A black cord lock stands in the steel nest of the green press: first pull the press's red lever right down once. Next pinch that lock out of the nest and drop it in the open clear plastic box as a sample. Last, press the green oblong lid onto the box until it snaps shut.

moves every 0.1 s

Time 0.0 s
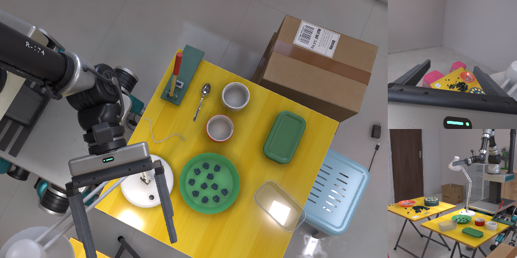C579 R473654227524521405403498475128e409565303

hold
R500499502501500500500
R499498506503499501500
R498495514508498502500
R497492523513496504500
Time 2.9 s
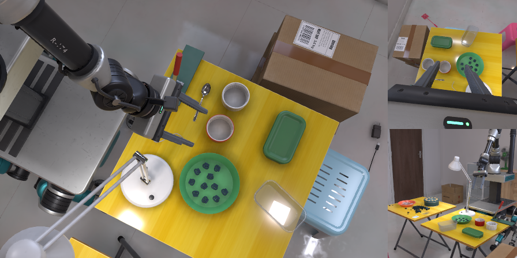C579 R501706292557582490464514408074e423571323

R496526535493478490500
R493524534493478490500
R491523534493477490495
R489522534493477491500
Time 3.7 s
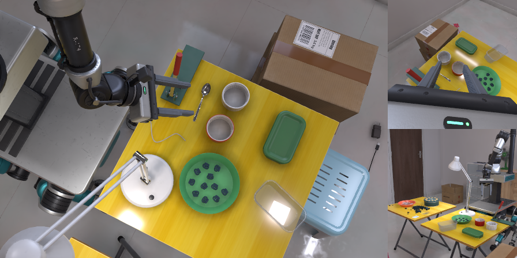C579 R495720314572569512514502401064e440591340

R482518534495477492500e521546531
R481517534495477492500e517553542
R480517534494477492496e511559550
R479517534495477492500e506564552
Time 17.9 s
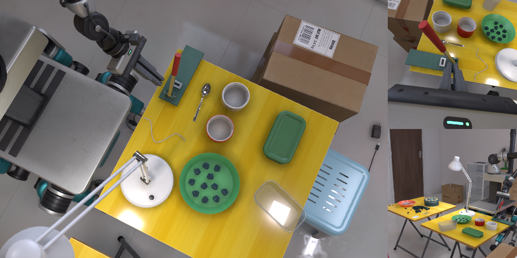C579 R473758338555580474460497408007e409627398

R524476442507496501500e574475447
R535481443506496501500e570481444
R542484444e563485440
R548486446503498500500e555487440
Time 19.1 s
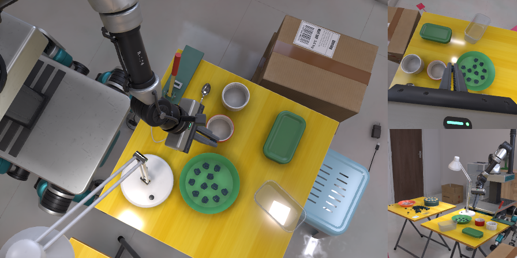C579 R516743287555582486467506406007e453615345

R558490452498501498500
R558489452498501498500
R557490451498501497500
R557489450497501497500
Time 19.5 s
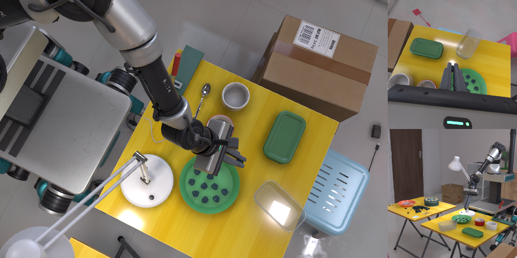C579 R535740271556581483466504406007e458616327

R557490450497501497500
R557489449496501496500e507522450
R557489449496501495500e507531458
R554490452496501495500
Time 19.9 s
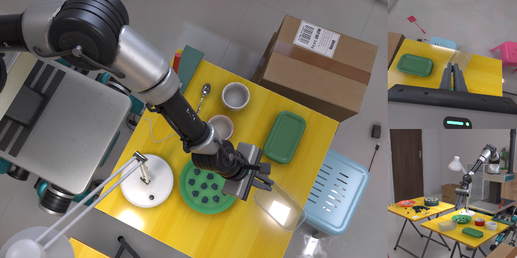C579 R552737255558579480465502406007e460622311

R550491457496501495500
R539493467497501495500
R528496478
R516498488
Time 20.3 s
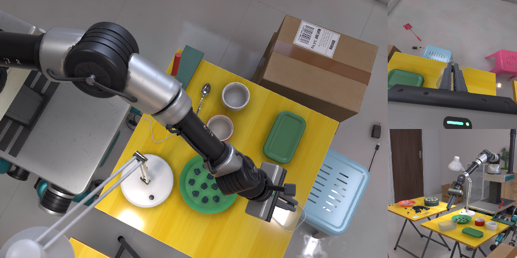C579 R565735244561576477464500407007e462634304

hold
hold
hold
R501500500
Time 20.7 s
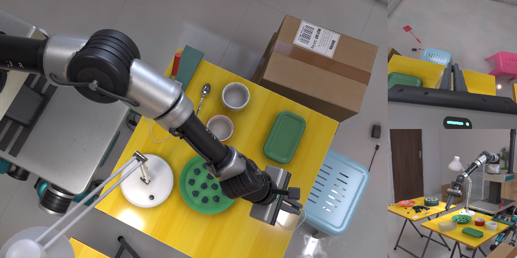C579 R568735242562575476464501407007e462637303

hold
hold
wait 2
R500504500e499502499
R500510500e499508499
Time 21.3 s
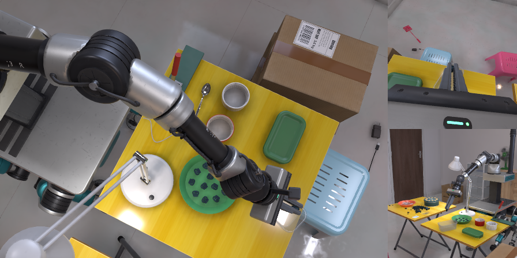C579 R568735242562575476464501407007e462637303

R500518500e500517500
R500526500e500524499
R500528500e500527500
R500530500e500529500
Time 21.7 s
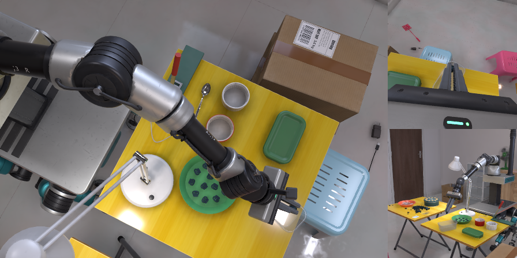C579 R568740242562575476464501407007e462644303

R500529500e499527499
R500527500e499526500
R500528500e500528500
R500528500e500529501
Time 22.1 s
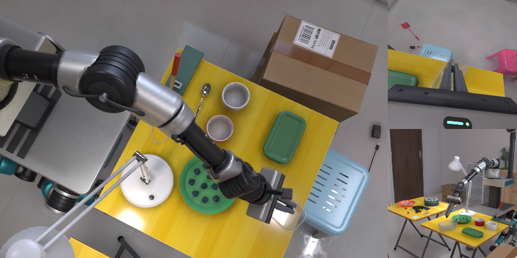C579 R568750242562574476464501407007e462652303

R500529500e500529501
R500527500e499526501
R500526500e500526500
R500526500e499525500
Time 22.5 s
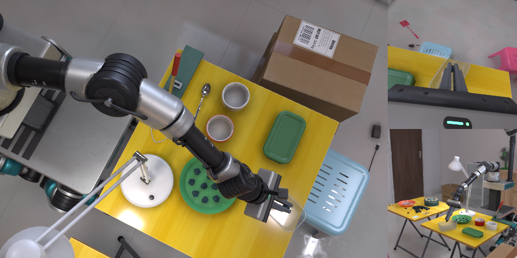C579 R568759242562575476464501407007e462661303

R500527500e499526500
R500528500e499527500
R500527500e499527500
R500523500e499524502
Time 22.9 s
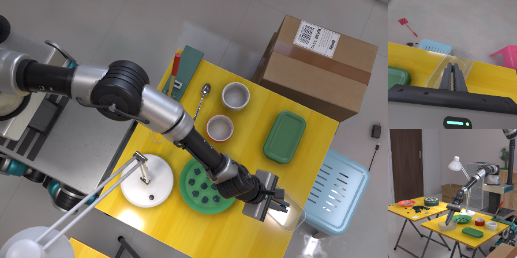C579 R568768242562575476464501407007e462670303

R500516500e499517502
R500508500e500510502
hold
hold
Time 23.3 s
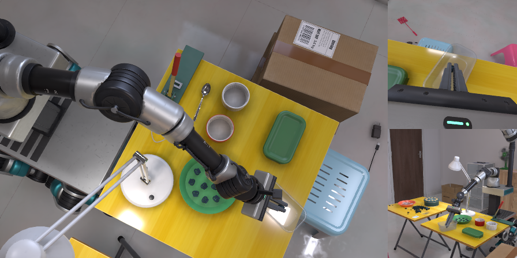C579 R568772242562575476464501407007e462674303

hold
hold
hold
R500500500499500500515
hold
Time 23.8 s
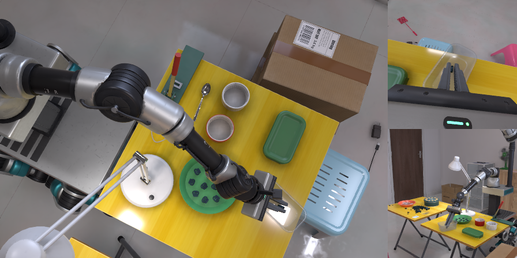C579 R568772242562575476464500407021e462674303

hold
hold
R499498501
R496492501
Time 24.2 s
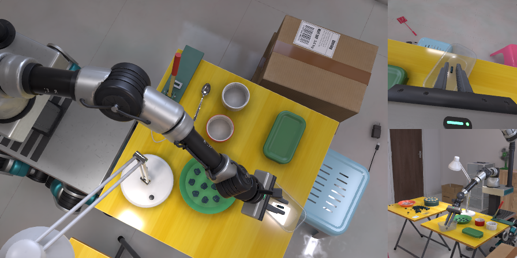C579 R568772242562574476464500407022e462674304

R493483503
R489473505500499500500
R488470510500497501500
R491476515499494503500
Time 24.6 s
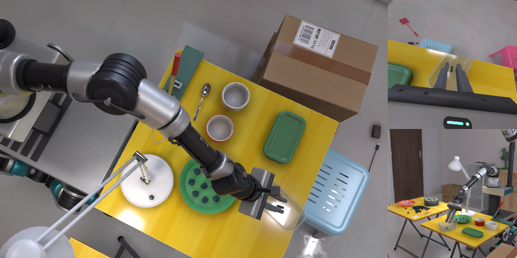C579 R565764244563574477465500406022e461665305

R496485523498490505504
R501493531496485507500
R504496537495481508521
R505498542494478508500
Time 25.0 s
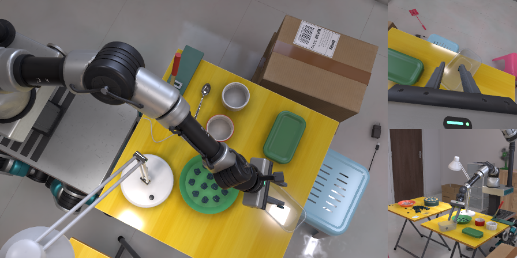C579 R565761254560578483481494402044e460661309

R506497543494477507518
R507494544495476506500
R508490545496476505518
R508487544497475504500
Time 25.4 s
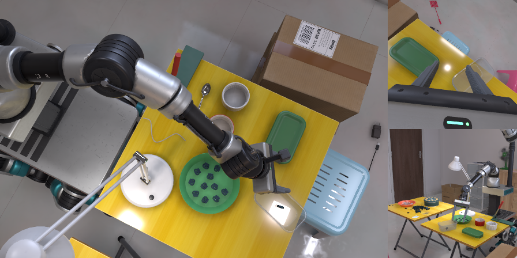C579 R567759267558581494507487401081e460660313

R508487543499475502516
R507489540500475500500
R506492537502475498514
R506495535504475497500
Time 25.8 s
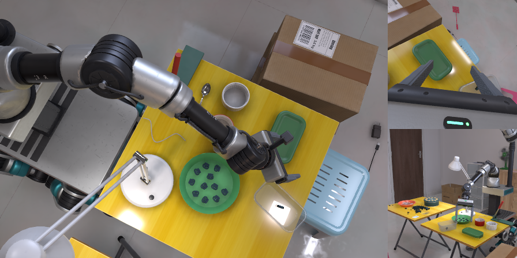C579 R569756280558581510534487407111e460658312

R506500532506476496514
R505506531507476495500
R504512527507477494503
R503517525507478494500
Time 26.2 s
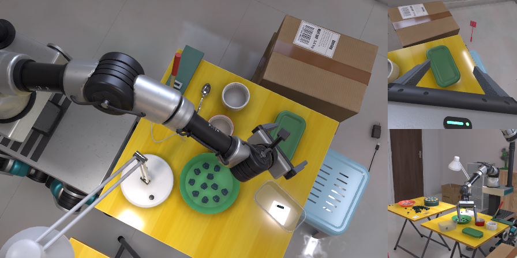C579 R571758290556577530556491418128e460663304

R502520520507481494500
R501521515506486495500
R500517509504491497500
R500511505502495498500
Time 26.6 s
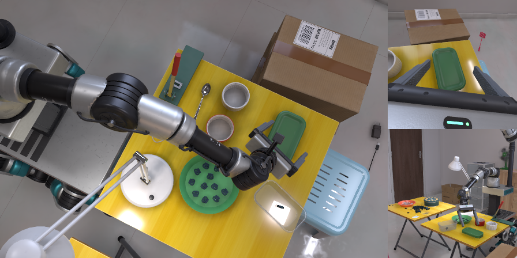C579 R571764294554573543568492427128e461673298

hold
hold
hold
hold
R500504501
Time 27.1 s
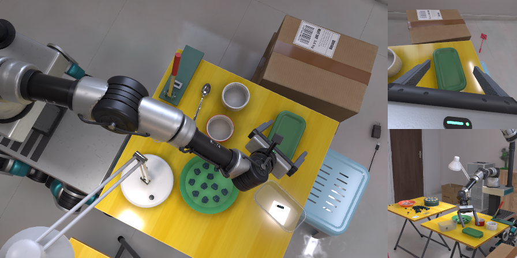C579 R571764295554572544569492428128e461675297

R501508502
R502515504
R503520506500499500500
R503524508
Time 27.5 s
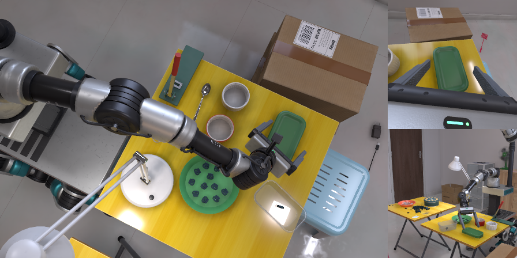C579 R572769296554572544569492428128e461679297

R504525508
R503521508
R503516506
R502510504
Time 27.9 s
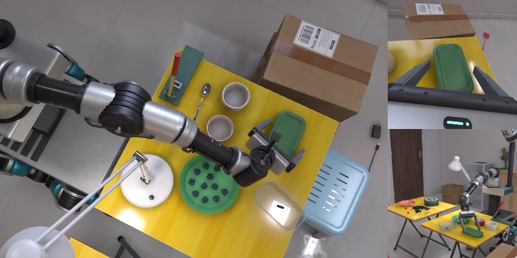C579 R573775298553572544570492429128e461686297

hold
hold
R500500500500500500460
R500500500500500500460
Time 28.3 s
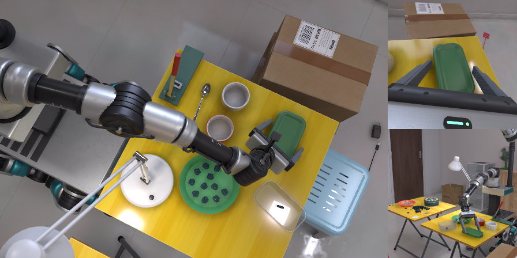C579 R573776299554572544570492429113e461687297

R500500500500500500460
R500501500500500500460
R500501500500500500490
R500501500500500500490
R500501500500500500490
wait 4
R500495499500501500500
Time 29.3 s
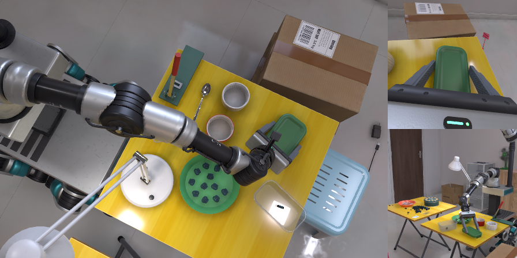C579 R573776299554572544570491429100e461687297

R501487497500502500500
R504476491500507500500
R507468485500512500500
R509467479500517501500
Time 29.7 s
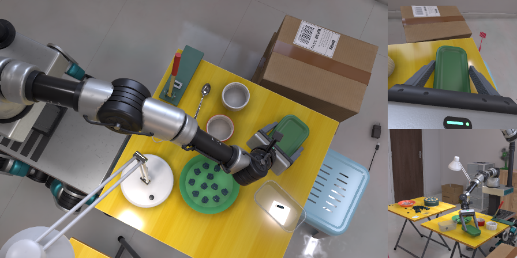C579 R574771296556572541565492425100e461680298

R510470474500521501500
R510476471499523500500
R510481470499524500500
R509485471499523500500
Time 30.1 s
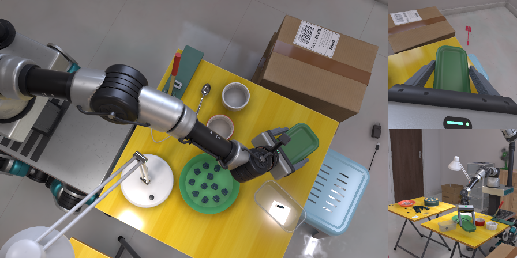C579 R577762288564572526546492412100e461670302

R507489474500522500500
R505492478500518500500
R503496485500513500500
R502498491
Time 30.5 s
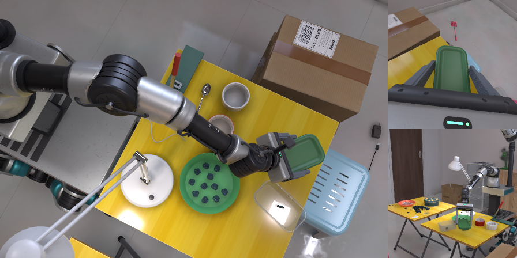C579 R579759281568572513527492404100e461666305

R501499495
hold
hold
hold
R500500497500502500500
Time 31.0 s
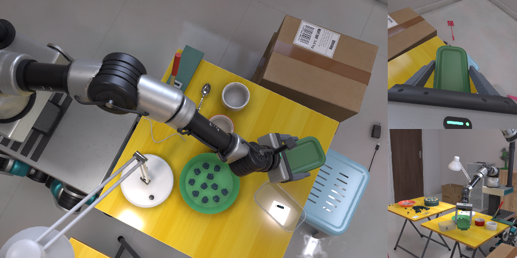C579 R579759279568572511524492403100e461666305

R500499493500505500500
R500498486501511501500
R499498479502516501500
R498498474502520502500
